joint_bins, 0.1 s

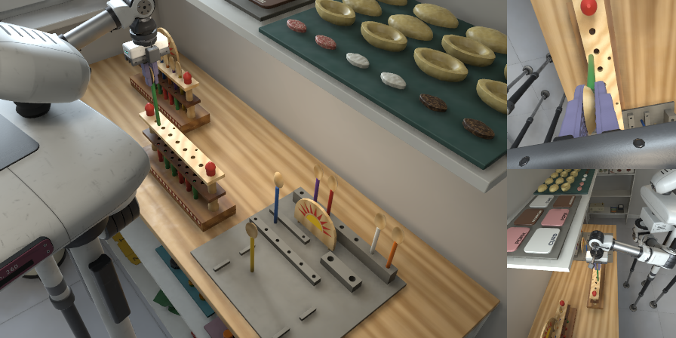R joints -91 110 69 99 65 106 86, 604 274 362, 0 -1 -100, 98 -20 0, 9. Torso joints 676. Base. Camera -81 -675 1101, 55 47 -69, 65 -76 0

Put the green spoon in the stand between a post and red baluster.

130 127 130 122 131 128 133 1 128 128 128 128
